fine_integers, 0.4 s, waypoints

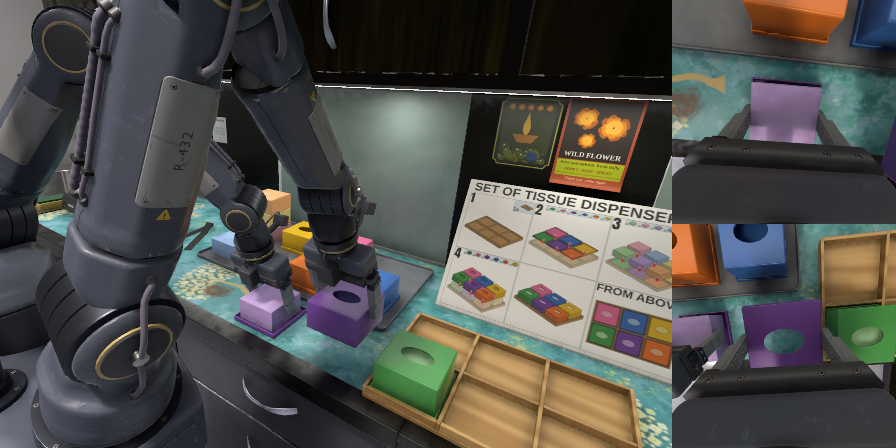R 392 -286 109, 30 0 -95, 1 -100 0, 100. L 393 -105 39, 27 1 -96, 3 -100 0, 86. Base. Camera -81 -565 462, 78 51 -36, 55 -83 3
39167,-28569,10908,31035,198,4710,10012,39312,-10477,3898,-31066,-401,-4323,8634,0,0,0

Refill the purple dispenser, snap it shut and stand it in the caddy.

39181,-28568,10916,31023,201,4709,8600,39344,-10519,3793,-31081,-402,-4309,11000,14,6,-1
